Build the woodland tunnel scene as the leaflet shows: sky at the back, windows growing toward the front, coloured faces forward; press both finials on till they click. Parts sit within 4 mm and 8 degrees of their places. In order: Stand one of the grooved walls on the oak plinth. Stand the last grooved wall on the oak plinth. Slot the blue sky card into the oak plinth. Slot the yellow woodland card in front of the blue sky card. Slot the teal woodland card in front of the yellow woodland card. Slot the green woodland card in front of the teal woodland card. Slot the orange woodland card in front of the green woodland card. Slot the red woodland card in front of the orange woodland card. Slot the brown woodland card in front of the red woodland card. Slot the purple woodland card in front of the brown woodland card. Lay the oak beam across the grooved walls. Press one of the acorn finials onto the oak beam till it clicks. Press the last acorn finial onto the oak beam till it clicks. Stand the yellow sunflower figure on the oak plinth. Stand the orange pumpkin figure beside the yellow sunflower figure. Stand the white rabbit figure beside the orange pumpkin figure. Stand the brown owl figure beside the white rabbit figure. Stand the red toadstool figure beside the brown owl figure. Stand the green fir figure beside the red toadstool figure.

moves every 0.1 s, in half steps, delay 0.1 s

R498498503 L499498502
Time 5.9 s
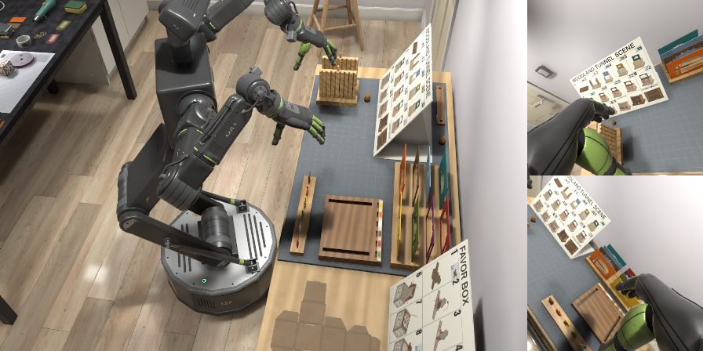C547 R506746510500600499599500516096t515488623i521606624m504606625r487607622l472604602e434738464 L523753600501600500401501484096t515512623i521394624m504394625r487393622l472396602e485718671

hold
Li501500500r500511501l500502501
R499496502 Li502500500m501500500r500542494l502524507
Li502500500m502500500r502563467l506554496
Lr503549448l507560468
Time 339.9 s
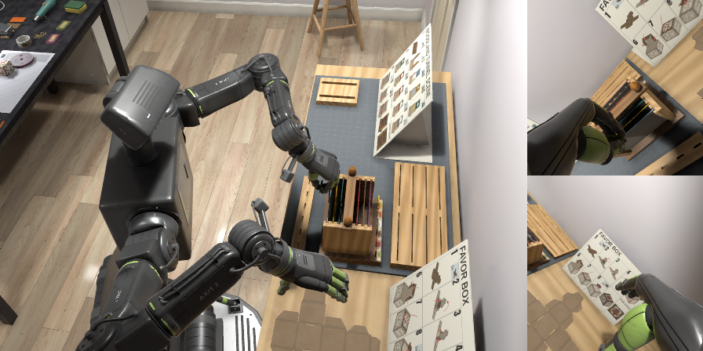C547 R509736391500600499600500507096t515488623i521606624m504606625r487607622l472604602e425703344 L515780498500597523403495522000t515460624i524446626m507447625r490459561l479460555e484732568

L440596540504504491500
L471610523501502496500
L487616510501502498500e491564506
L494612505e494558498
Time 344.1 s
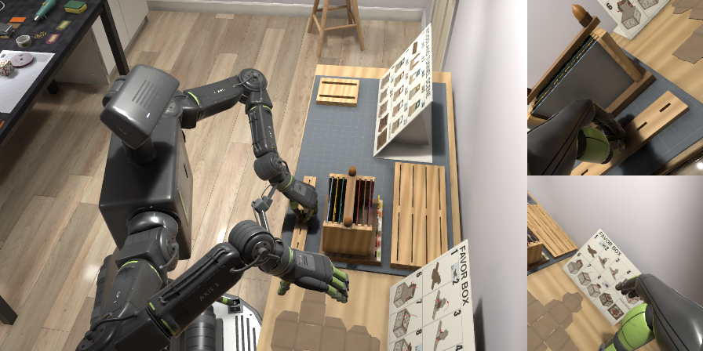C547 R509736391500600499600500507096t515488623i521606624m504606625r487607622l472604602e425703344 L509819502498600506403497524000t515461625i524447626m507447625r490459561l479460555e472755579

L499500504492500501500
L499500504493500502500
hold
hold
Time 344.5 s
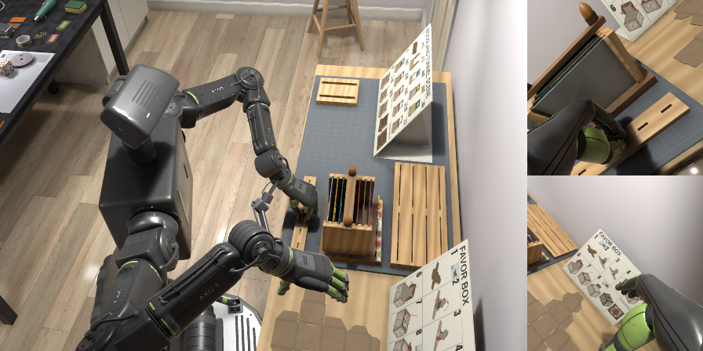C547 R509736391500600499600500507096t515488623i521606624m504606625r487607622l472604602e425703344 L509819502497600502403496524000t516461625i524447626m507447625r490459561l479460555e470755581

L498498503498500499500
hold
hold
hold
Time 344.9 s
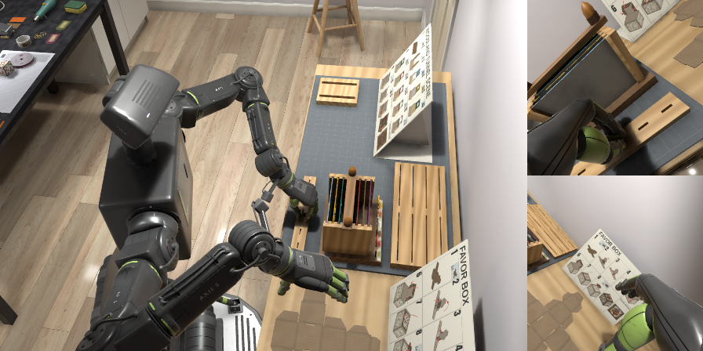C547 R509736391500600499600500507096t515488623i521606624m504606625r487607622l472604602e425703344 L509819502497600501403497524000t516461625i524447626m507447625r490459561l479460555e469755582

Lt500497499i500501499m500501499
Lt499500500i500501500m500501500
Lt500502500i500498500m500498500
Lt500504500i500496500m500496500
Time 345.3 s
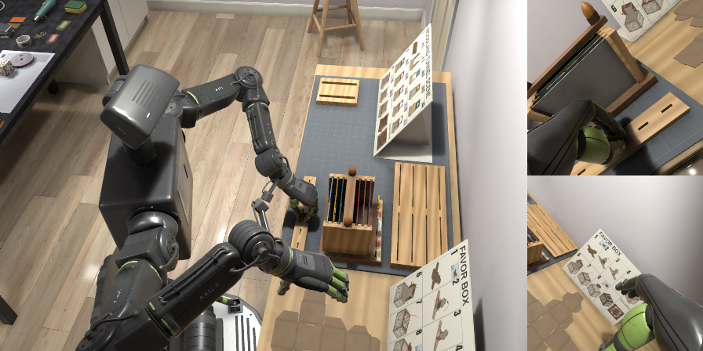C547 R509736391500600499600500507096t515488623i521606624m504606625r487607622l472604602e425703344 L509819502497600501403497524001t516462625i524446626m507446625r490459561l479460555e469755582

Lt500507500i500489501m500492500r500500501l500500501
Lt500505500i500494500m500494500r500501503l500500502
hold
Lt500500499r500501503l500500502
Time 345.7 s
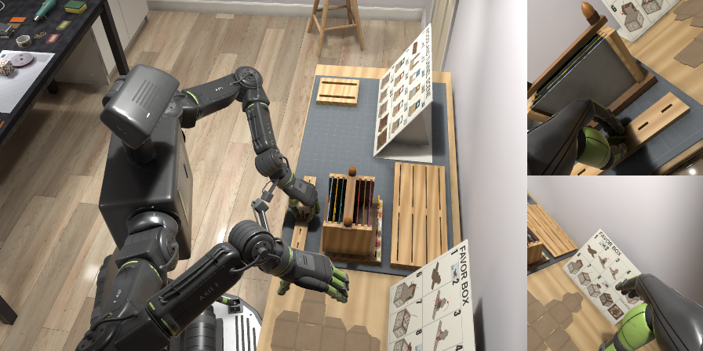C547 R509736391500600499600500507096t515488623i521606624m504606625r487607622l472604602e425703344 L509819502497600501403497524014t515468625i524439626m507439625r491460563l479460557e469755582

hold
Lr499500502l500500501
L499496502500498500500l500500501
L498490503500496497500r500500501
L498486503500496497500l500501501
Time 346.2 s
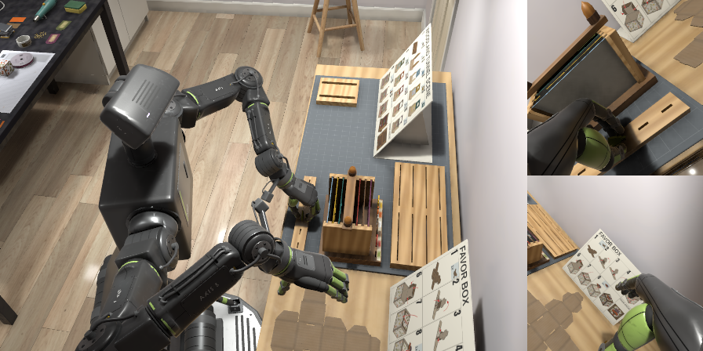C547 R509736391500600499600500507096t515488623i521606624m504606625r487607622l472604602e425703344 L510819502498600501403497523014t516468624i524439626m507439625r490460566l478460559e469755582

L498486506500494497500
L498488506500496497500
L498494503500498497500l501500500e502492501
hold
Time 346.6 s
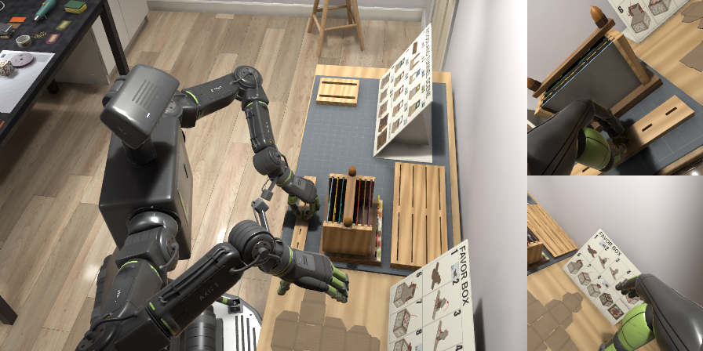C547 R509736391500600499600500507096t515488623i521606624m504606625r487607622l472604602e425703344 L509817503499600501402499520014t516468624i524439626m507439625r490460566l478461560e469754582

hold
hold
hold
Lt499497500i500506499m500505500
hold
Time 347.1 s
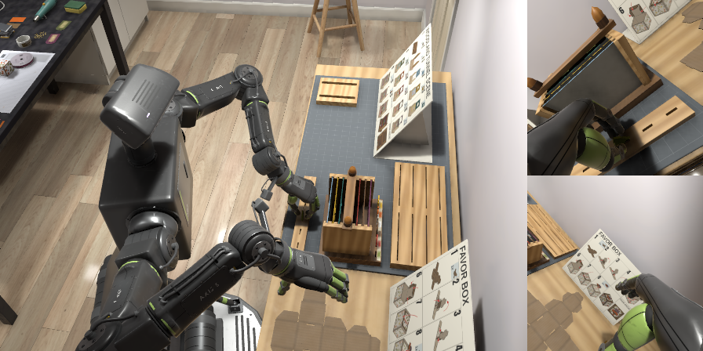C547 R509736391500600499600500507096t515488623i521606624m504606625r487607622l472604602e425703344 L510817503500600501402499520012t515467624i524440626m507440625r490460566l479461559e469754582

Lt500497501i500506500m500505500
Lt500497500i500504500m500505500
Lt500496500i500505500m500505500
Lt500495500m500505500
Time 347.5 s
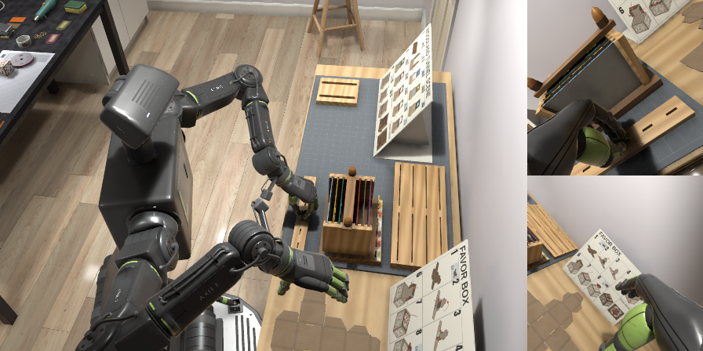C547 R509736391500600499600500507096t515488623i521606624m504606625r487607622l472604602e425703344 L510817503500600501402499520001t515463624i524447626m507447626r490460566l479461559e469754582

Lt500499500i499501500m499501500
Lt501496498i499501499m499501499r500500498l500500499
Lr500500497l500500498
Lt501494499i499504499m500504499l500500497
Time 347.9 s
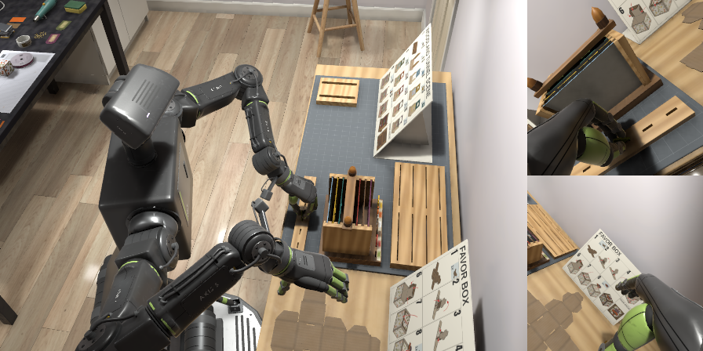C547 R509736391500600499600500507096t515488623i521606624m504606625r487607622l472604602e425703344 L510817503500600501402499520000t515463624i524447625m506447625r490460564l479461558e469754582

Lr500500497
hold
Lt500494498r500499498l500499498
L499496502
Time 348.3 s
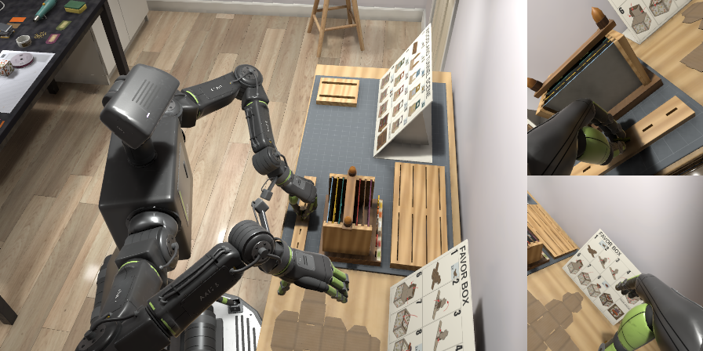C547 R509736391500600499600500507096t515488623i521606624m504606625r487607622l472604602e425703344 L510817503500600501402499520000t515463625i523448626m506448626r490460561l479460555e469754582

L499488502
L497478500
L497466500
L499452502
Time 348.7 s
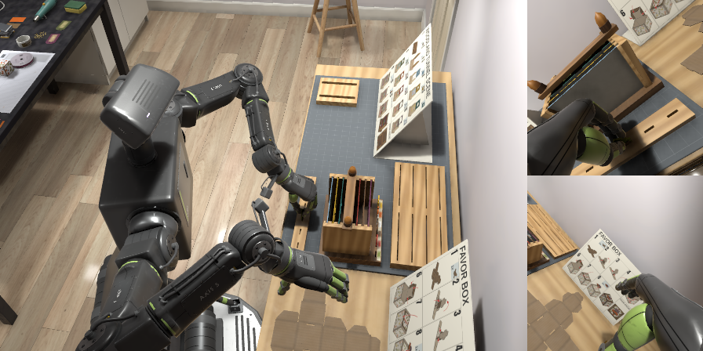C547 R509736391500600499600500507096t515488623i521606624m504606625r487607622l472604602e425703344 L509813503500600501402499520000t515463625i523448626m506448626r490459561l479460555e469752583

L499424502
L500398500
L505382496e511432498
L513376490502500501500e521426488
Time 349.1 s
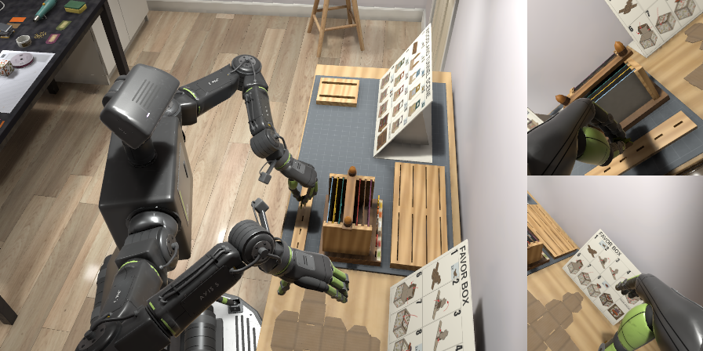C547 R509736391500600499600500507096t515488623i521606624m504606625r487607622l472604602e425703344 L510790502500600501402500520000t515463625i523448626m506448626r490459561l479460555e471742583

L536388472506500505500e540432460
L561408451511500508500e560440430
L584434433513502510500e569450404
L595460426514502511500
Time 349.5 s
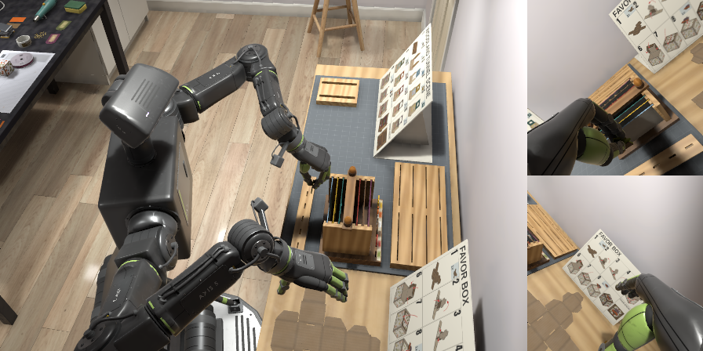C547 R509736391500600499600500507096t515488623i521606624m504606625r487607622l472604602e425703344 L522774493494600508402493520000t515463625i523448626m506448626r490459561l479460555e482729570

L600478425516502509500
L600492425517502508500
L594502430515500506500
L588504436514500505500
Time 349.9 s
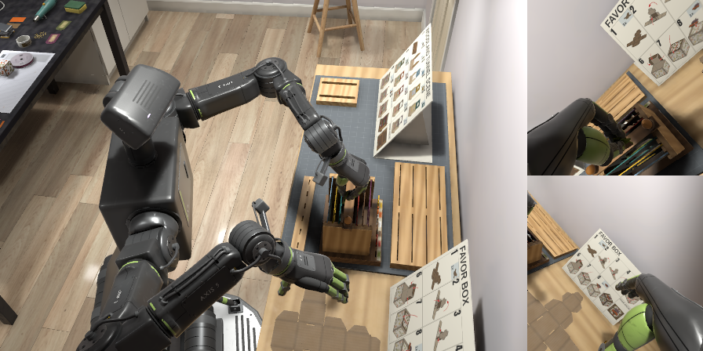C547 R509736391500600499600500507096t515488623i521606624m504606625r487607622l472604602e425703344 L543771477486597519404482520000t515463625i523448626m506448626r490459561l479460555e493725543

L579518444512502504500
L569540454510502503500
L561558461510500503500
L543582472507500500500
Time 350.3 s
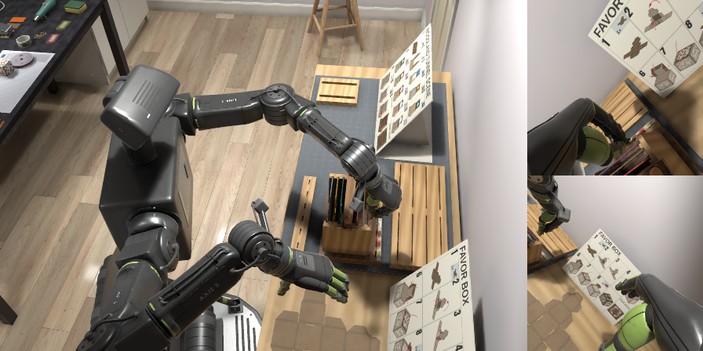C547 R509736391500600499600500507096t515488623i521606624m504606625r487607622l472604602e425703344 L558778466481594527405475519000t515463625i523448626m506448626r490459561l479460555e495729517

L524610485503500500500
L510624500501500498500
L502618507
L498596506
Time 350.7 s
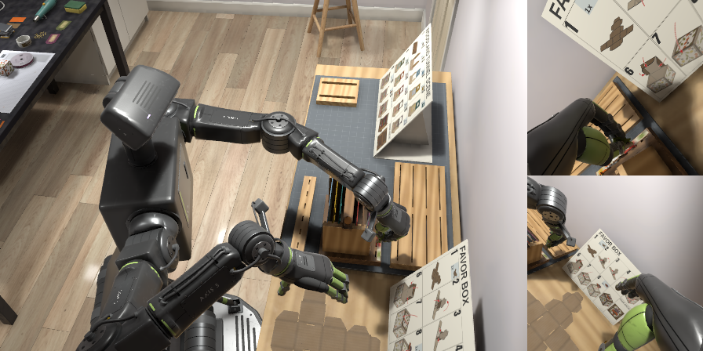C547 R509736391500600499600500507096t515488623i521606624m504606625r487607622l472604602e425703344 L562804464480594529405474518000t515463625i523448626m506448626r490459561l479460555e494743509

L496568505
L496534502
hold
Lt500495499i500502500m500504498
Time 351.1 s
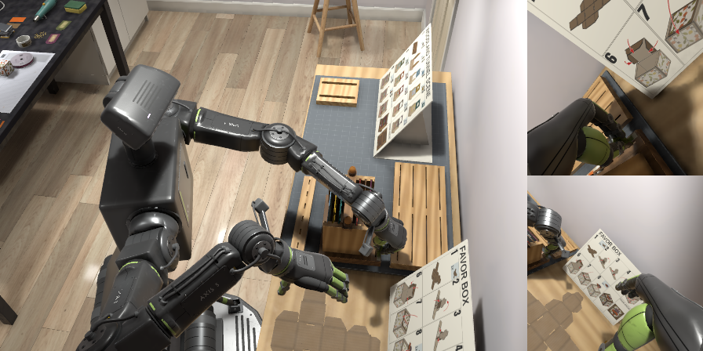C547 R509736391500600499600500507096t515488623i521606624m504606625r487607622l472604602e425703344 L562811464480594528405474518000t515463625i523448626m506448626r490459561l479460555e493748508

hold
hold
L498498503
hold
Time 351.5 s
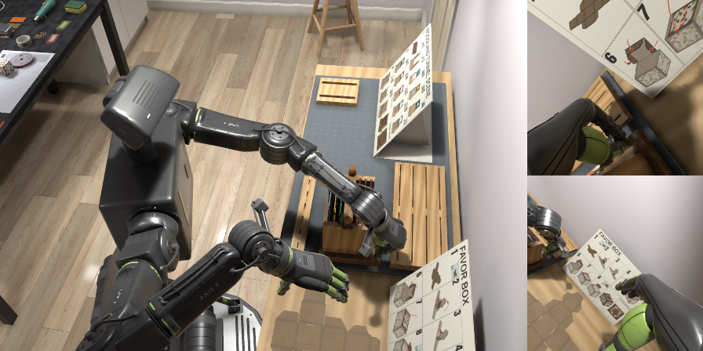C547 R509736391500600499600500507096t515488623i521606624m504606625r487607622l472604602e425703344 L562811464480594528405475518000t515463625i524448626m507449626r490459561l479460555e493748508

L498500503497500500500
L498500503493500500500
L499502504491500498500
L500502503490500500500
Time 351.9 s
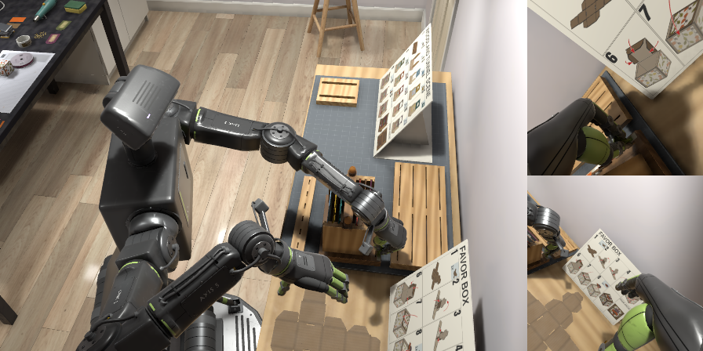C547 R509736391500600499600500507096t515488623i521606624m504606625r487607622l472604602e425703344 L562812464481595525405476519000t515463625i524448626m507449626r490459561l479460555e493749511

hold
hold
hold
hold
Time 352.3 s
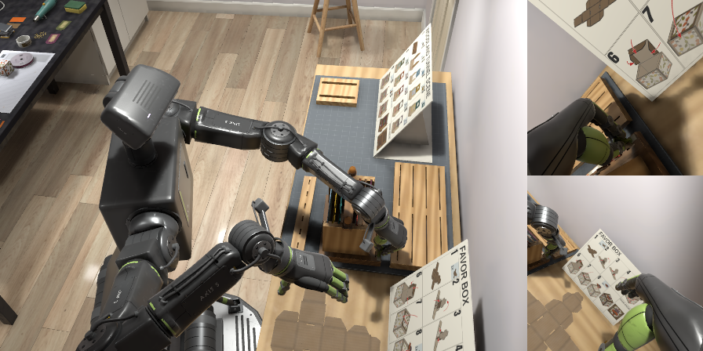C547 R509736391500600499600500507096t515488623i521606624m504606625r487607622l472604602e425703344 L562812464480595522405476520000t515463625i524448626m507449626r490459561l479460555e494749511

L498498503
L496498505500498497500
L496500505
L498502503
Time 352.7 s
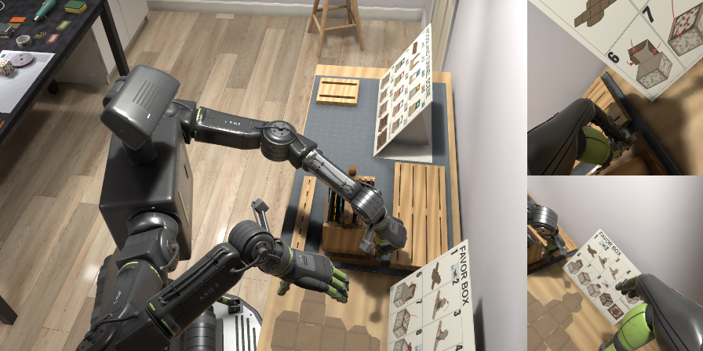C547 R509736391500600499600500507096t515488623i521606624m504606625r487607622l472604602e425703344 L562813464481596522405477519000t515463625i524448626m507449626r490459561l479460555e494749512

L496504502
L496504502
hold
hold
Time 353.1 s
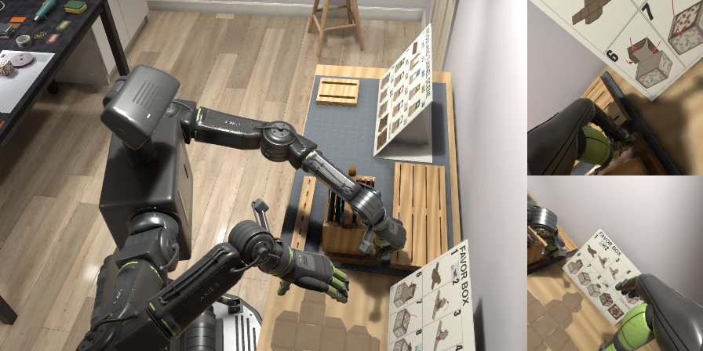C547 R509736391500600499600500507096t515488623i521606624m504606625r487607622l472604602e425703344 L562814464481596522405477519000t515463625i524448626m507449626r490459561l479460555e494750512

hold
L497498500
L498500499
L497500498
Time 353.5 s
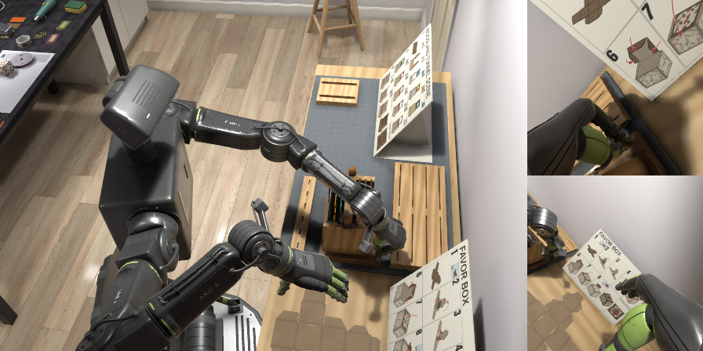C547 R509736391500600499600500507096t515488623i521606624m504606625r487607622l472604602e425703344 L562814464481596522405477519000t514464625i524449626m507449625r490459561l479460555e493750512

L497498498500502500500
L498498499
hold
L498500503498498503500
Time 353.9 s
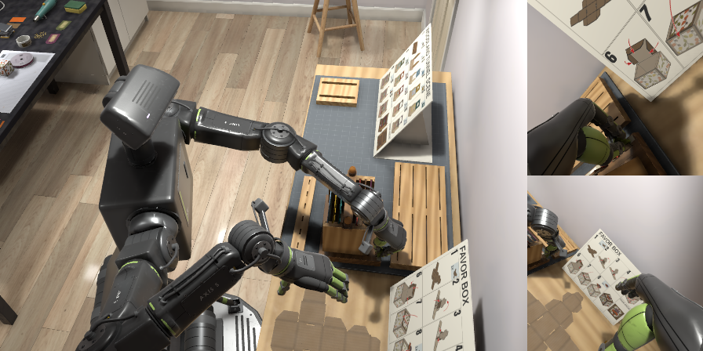C547 R509736391500600499600500507096t515488623i521606624m504606625r487607622l472604602e425703344 L562814463481596522405477520000t514464625i524449626m507449625r490459561l479460555e493750511

L496500505494498505500
L497500508492496507500
L497500508492496507500
L497502508492496507500t501493498i500502499m499501499
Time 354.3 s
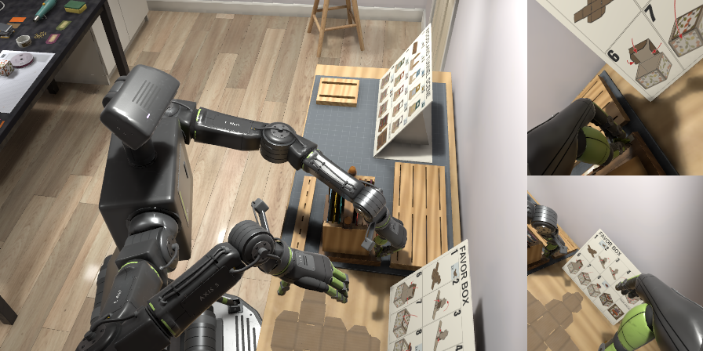C547 R509736391500600499600500507096t515488623i521606624m504606625r487607622l472604602e425703344 L562814464476596517406473519000t514464625i524449626m507450625r490459561l479460555e493750511

L496502509491496506500
L496502509491496506500
L496500509492496507500
L496502509492496507500
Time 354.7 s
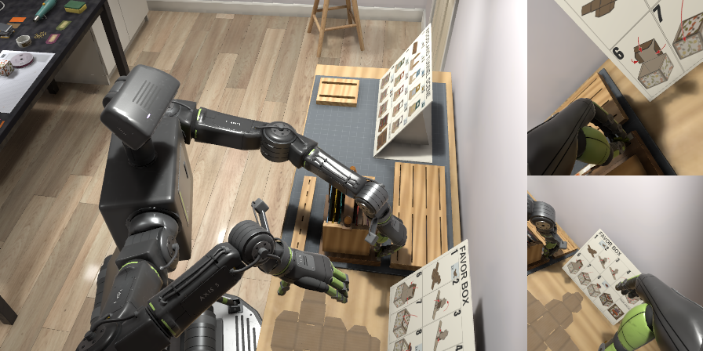C547 R509736391500600499600500507096t515488623i521606624m504606625r487607622l472604602e425703344 L562814465471595511406470518000t515463625i524448626m506449625r490459561l479460555e493751513

L496502509492496507500
L494504511494496508500
L494504508493496510500
L494504508493496510500
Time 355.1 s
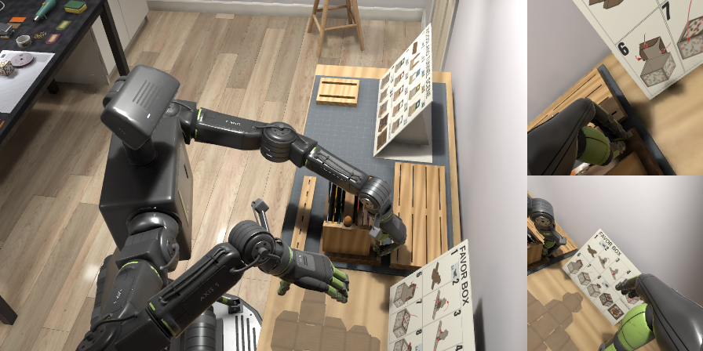C547 R509736391500600499600500507096t515488623i521606624m504606625r487607622l472604602e425703344 L561815466465593504408464517000t515463625i525448626m506448625r490459561l479460555e493752513

L494504508494496508500
L494502505496498505500
hold
hold
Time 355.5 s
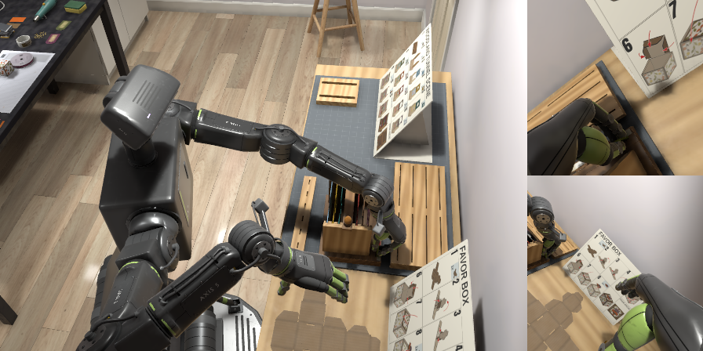C547 R509736391500600499600500507096t515488623i521606624m504606625r487607622l472604602e425703344 L561816466462592502409462517000t515463625i525448626m506448626r490459561l479460555e493752512

hold
Lt501495499m500502499
Lt500498500i500501500m500501500
Lt500501500i500499500m500499500
Lt500503500i500497500m500497500
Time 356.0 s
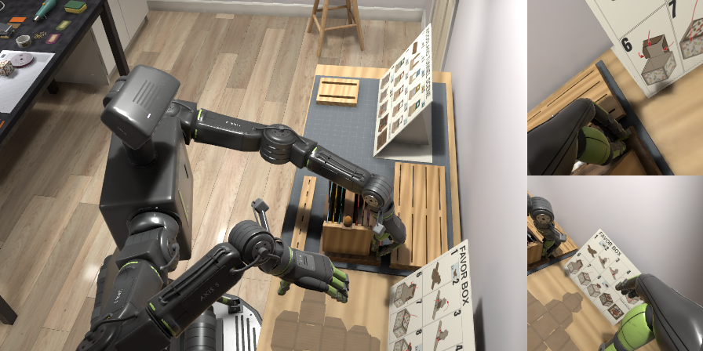C547 R509736391500600499600500507096t515488623i521606624m504606625r487607622l472604602e425703344 L561816466462592502409462517002t515464625i525447626m506447626r490459561l479460555e493752512

Lt500504500i501493501m500496500
Li500496500
Lt500499499i499497499m500497499r500500502l500500502
Lm500498500
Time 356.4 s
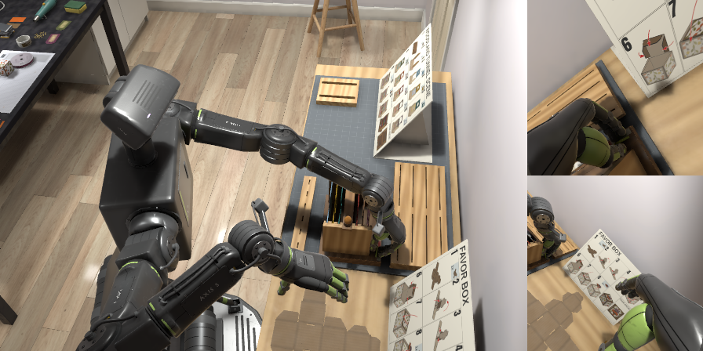C547 R509736391500600499600500507096t515488623i521606624m504606625r487607622l472604602e425703344 L560816467462592502409462517009t515467625i525442626m506443625r490459561l479460555e493752512

L496492502m500499500r499500503
L498472503t500499500i499500500l500500502
L498446503i500501500r500500502
L496418502r500500502
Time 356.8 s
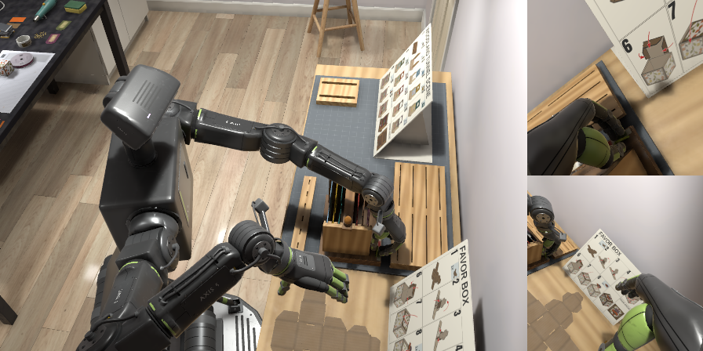C547 R509736391500600499600500507096t515488623i521606624m504606625r487607622l472604602e425703344 L561812467462592502409462516008t515465624i524442626m506442626r490459564l478460558e494750514

L497394500t500499500l500501501
L497382500e506434502
L494378501
L492374504498500499500l501500501e500430503
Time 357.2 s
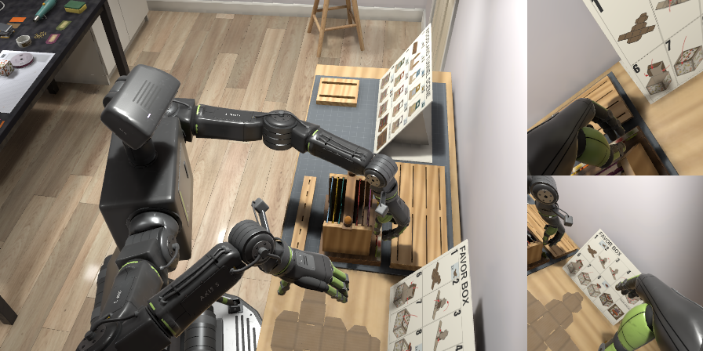C547 R509736391500600499600500507096t515488623i521606624m504606625r487607622l472604602e425703344 L561790466462593502409462516007t515464624i524442625m506442626r490459566l478461559e495737517

L484380505498500496500e501430516
L468394513499500492500e499442552
L453404520500500487500t500501500i500499500m500499500e498452570
L440428527499500484500t500513500i500487500m500487500e493466587
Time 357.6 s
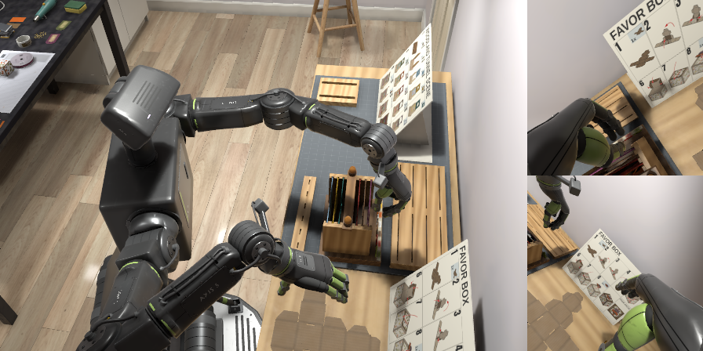C547 R509736391500600499600500507096t515488623i521606624m504606625r487607622l472604602e425703344 L556766468467594502407467517007t515464624i524442625m506442626r490459566l479461560e495724528

L430448530498500479500t500525500i500476500m500478500
L422458532498500476500t500528500i499477501m500474500
L414474536499500474500i500481500m500481500
L407486538500500473500
